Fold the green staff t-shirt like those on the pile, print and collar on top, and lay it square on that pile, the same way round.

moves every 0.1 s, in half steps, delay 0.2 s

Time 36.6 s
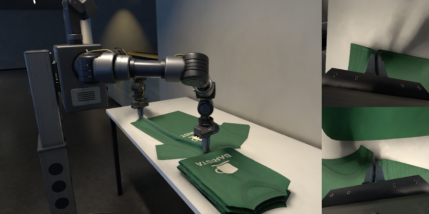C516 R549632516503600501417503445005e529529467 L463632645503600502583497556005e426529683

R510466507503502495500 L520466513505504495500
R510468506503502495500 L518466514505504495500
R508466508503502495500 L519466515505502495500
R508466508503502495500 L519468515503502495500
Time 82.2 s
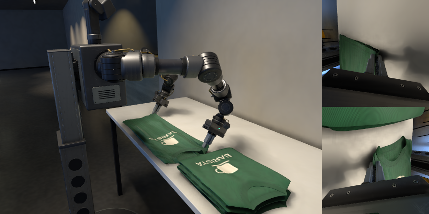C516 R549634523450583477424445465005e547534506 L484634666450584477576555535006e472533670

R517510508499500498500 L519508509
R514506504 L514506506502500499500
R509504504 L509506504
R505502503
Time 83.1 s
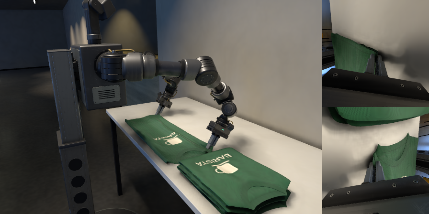C516 R553636525450584477424445465005e545538513 L489636667450584478576555535006e476537664

R507498502502500499514 L507498504499500498512
R502496499 L502496501
R497492497500500500527 L497492497500500500525
R493490496 L493490496
R493490498 L491490498
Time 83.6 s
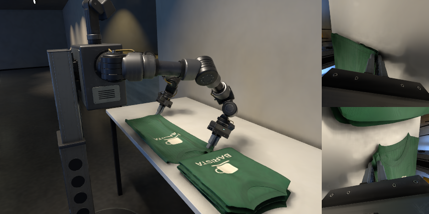C516 R554635525450584478424446465032e546537512 L489635668451584478577554535027e476537665

R495494497
R500498500 L500498500
R512498505501500498500 L511498503499500498500
R521496509503500495500 L521496509501500496500
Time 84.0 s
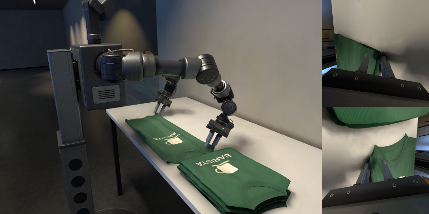C516 R553634524451584478424446465032e546536511 L488634668451584478577554535031e475535666

R528492511504500493500 L527492515504500493500
R532490510506500490500 L530490519506500490500
R536486509506500486500 L531486520506500486500
R535482507508500483500 L527482522508500483500e480480526
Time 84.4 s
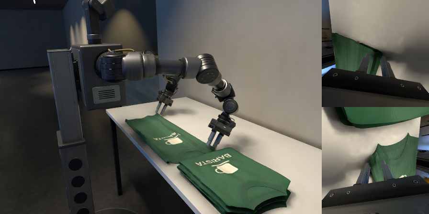C516 R558633526454586480422450464032e546534512 L493633670454586479579550536031e476534665

R530476502509500479500 L521474521509500481500
R522468498509500479500 L512468520511500478500
R513458496511500478500e509458423 L506460513510500476500
R503456497511500478500e505464424 L501456504509500479500
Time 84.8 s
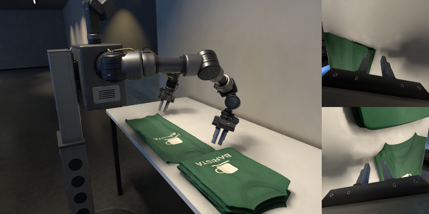C516 R565629527465593484416462461032e548527503 L498629674465592484584539538031e469528673

R496468499506496486500e502472449 L501466498504504486500
R492482500503492495503e500482479 L502480493502508493503
R484490500502488499500 L501492489499512498500
R483482505504486499500 L504484491498514499500
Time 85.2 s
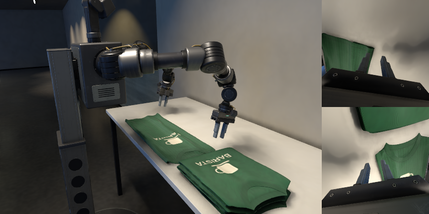C516 R564622526477597489413475457032e549522492 L498621674477597490589525537031e462521680

R484490502502490499500 L500490492498510499500
L498494494
hold
hold
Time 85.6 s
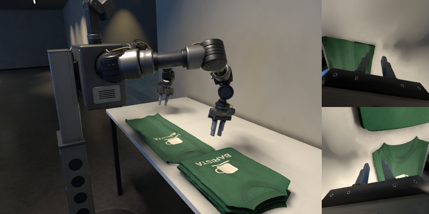C516 R562619527479597489416476451035e549519490 L499619673477597491592524531034e461518680

hold
hold
hold
hold
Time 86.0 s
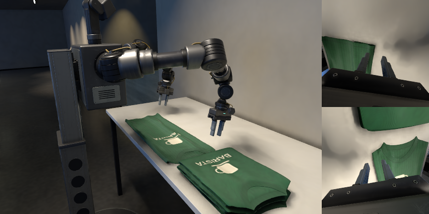C516 R562619527479597489416476451035e549519490 L499619673477597490592525531034e461518680

hold
R487496506500494500500 L503496489500506500500
R470490513502490499503 L507492473499510498503
R448486523504486499500 L510486454499514496500
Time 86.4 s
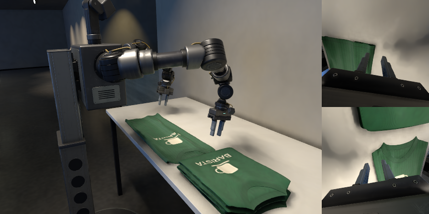C516 R562619527479597489416476451035e549519490 L499619673477597490592525531034e462518679

R431482530504480499505 L512482439499520496506
R419480535504476499500 L515480429499524496500
R414480541504474499500 L518482424499526496500
R414484541504472499500 L519484422498528494500
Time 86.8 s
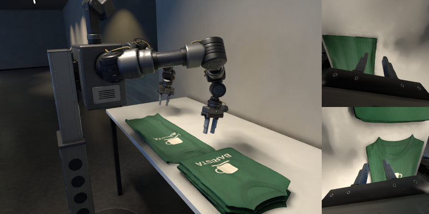C516 R550616532481598489423478440040e548516490 L501616662478597493596523519040e465516677

R414484541506470500505e496484537 L518486422498528494504e530482465
R417486538506472500500 L517488427498528494500
R419488537504472499500 L515488427499528496503
R423492536504472499500 L516492431497528497500
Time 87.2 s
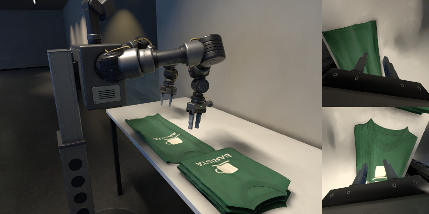C516 R532613541484598489436481425045e548513497 L505613647481598496598519500044e470512670

R425494536506472498505 L516496433496528495500
R429498535506472498500 L516498437496528495500
R429500535504472501500 L514498438498530494505
R432502532504472501500 L514502440498528494500
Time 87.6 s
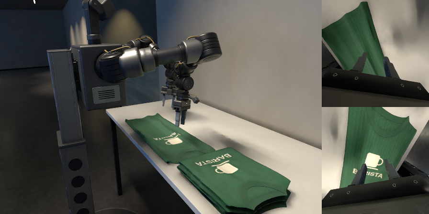C516 R515611549489599489455485412050e546513509 L509612631484599498596515477047e476511662

R436504531506472498505 L515504442498528494500
R440506531506472498500e479502566 L513508444499528496500e525496456
R444508530506472498500 L513510449499528496505
R446510528506472498500 L512512453498528494500
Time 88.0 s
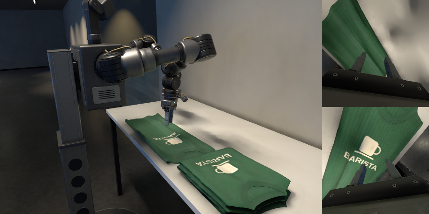C516 R503612555491599490471488405055e542514522 L511612620487599500591512459052e482511654

R447514527506472498505 L512514453496528495500
R449516527504472499500 L510516456496528495500
R451518526504472499500 L511518457498528494505
R457520525506472498500 L510520462498528494500
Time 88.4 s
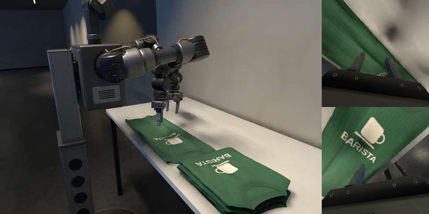C516 R491614561494600493491492401060e537517535 L514615610490600501581508442057e486512647

R458524522506472498505 L510524462499528496500
R462526521506472498500 L511526466499528496500
R464528520506472498500 L510528468498528494504
R466532520506472498500 L506532471498528494500
